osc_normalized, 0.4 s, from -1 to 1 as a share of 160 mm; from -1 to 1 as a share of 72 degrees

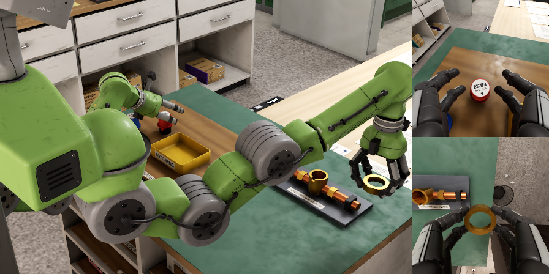R 652 -381 994, 0 0 -100, 0 -100 0, 37, tips 19 -27 146, 18 26 146, -18 26 146, -18 -26 146. L 613 289 935, 78 14 -61, 18 -98 0, 78, tips 18 47 147, 18 -47 147, -18 -37 148, -18 37 148. Base. Camera -314 -815 1727, 60 61 -52, 71 -71 -1

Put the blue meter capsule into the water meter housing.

[0.000, 0.000, 0.000, 0.000, 0.000, 0.000, 0.65, 0.000, 0.000, 0.000, 0.000, 0.000, 0.000, 0.000, 0.000, 0.000, 0.000, 0.006, 0.000, -0.035, 0.016, 0.138, 0.001, 0.001, -0.014, -0.04, 0.000, -0.039, 0.000, 0.000, 0.044, 0.000, 0.000, 0.007, -0.005, 0.000, -0.009, 0.000, 0.000, 0.000, 0.000]
